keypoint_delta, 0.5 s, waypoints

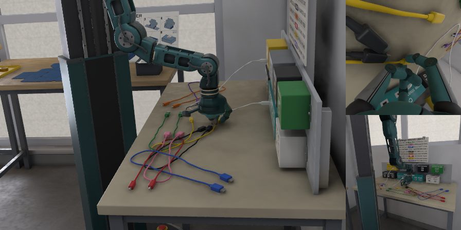R 120 545 1461, 21 77 60, 25 -64 73, 21, tips 0 29 107, 12 7 150, -11 7 150. Base. Camera 554, -2 33 94, 100 7 0

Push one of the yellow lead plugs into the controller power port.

R500476503511491508507510486t500500498i483490489m517490489 B500500500
